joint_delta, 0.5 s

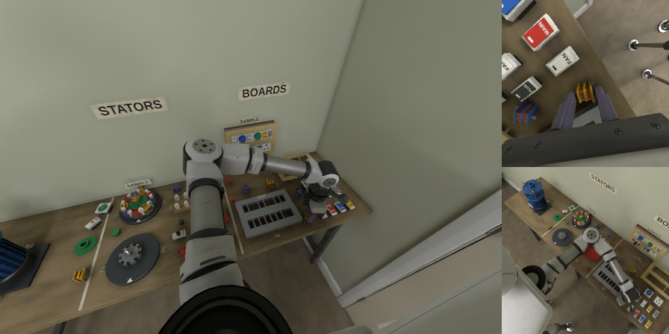R joints -3 97 104 110 89 75 5, 535 -359 38, 0 0 -100, -93 37 0, 34. Torso joints 623. Base. Camera 249 -26 640, 69 -23 -68, -32 -95 0

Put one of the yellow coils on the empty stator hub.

R499504495502495503500466
